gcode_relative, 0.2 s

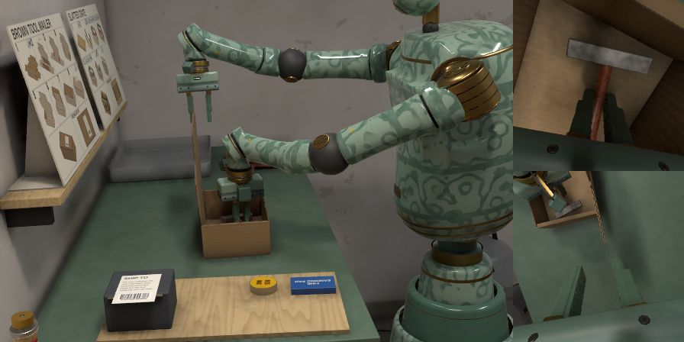R 629 -252 262, -2 21 -98, 100 1 -2, 34. L 539 -79 19, 2 -9 -100, -98 -22 0, 14. Base. Camera 570 1604 641, -4 -96 -28, -100 6 -5

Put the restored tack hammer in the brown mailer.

T2 G91 G1 X0.0 Y0.0 Z0.0 A0.0 B0.0 C0.0 S23.6
